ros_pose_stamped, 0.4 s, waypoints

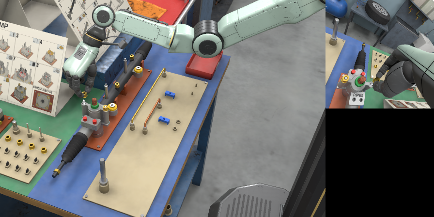R 776 254 1094, 0 0 -100, 43 90 0, 1, tips 19 41 148, 21 70 149, 8 52 78, -14 50 69. Camera 276 1249 2034, 16 -72 -68, -96 -26 5
pose: {position: {x: 0.7756, y: 0.2544, z: 1.0940}, orientation: {x: -0.223, y: -0.975, z: 0.002, w: 0.000}}
gripper: {position: 0.0009}
thumb: {thumb_x: 0.0193, thumb_y: 0.0412, thumb_z: 0.1478}
index: {index_x: 0.0215, index_y: 0.0700, index_z: 0.1495}
middle: {middle_x: 0.0081, middle_y: 0.0524, middle_z: 0.0776}
ring: {ring_x: -0.0136, ring_y: 0.0501, ring_z: 0.0692}

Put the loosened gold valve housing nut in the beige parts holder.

pose: {position: {x: 0.7066, y: 0.2635, z: 1.1032}, orientation: {x: -0.200, y: -0.980, z: -0.005, w: 0.005}}
gripper: {position: 0.0000}
thumb: {thumb_x: 0.0206, thumb_y: 0.0518, thumb_z: 0.1449}
index: {index_x: 0.0230, index_y: 0.0598, index_z: 0.1460}
middle: {middle_x: 0.0081, middle_y: 0.0537, middle_z: 0.0754}
ring: {ring_x: -0.0135, ring_y: 0.0509, ring_z: 0.0676}
